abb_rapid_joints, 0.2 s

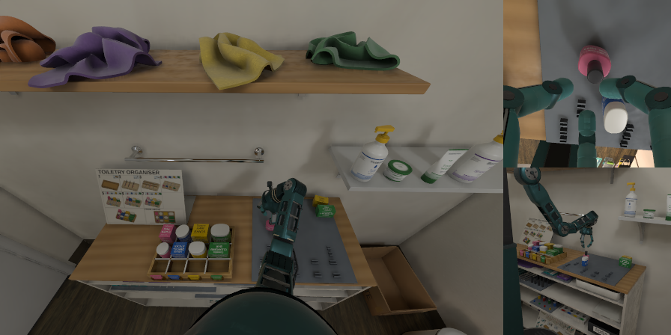R joints 11 28 85 42 -104 110, 537 -17 133, -1 1 -100, -29 -96 -1, 31, tips 0 -24 152, 20 11 152, -22 12 152. Torso joints 726. Base. Head 8 44. Camera 112 11 845, 71 10 -69, 14 -99 0
MoveAbsJ [11.3,28.0,84.5,42.0,-103.7,109.6], vmax, fine, tool0;
g_MoveTo 31.3;
Set_thumb [0.0,-24.3,151.5];
Set_index [19.7,11.4,151.6];
Set_middle [-21.5,12.4,151.5];
Set_torso [725.7];
Set_base [0.0,0.0,0.0];
Set_head [8.0,43.9];

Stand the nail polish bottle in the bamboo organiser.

MoveAbsJ [12.0,28.2,81.0,41.1,-101.4,106.3], vmax, fine, tool0;
g_MoveTo 34.5;
Set_thumb [0.0,-25.9,151.9];
Set_index [21.7,12.5,152.2];
Set_middle [-22.5,12.9,152.0];
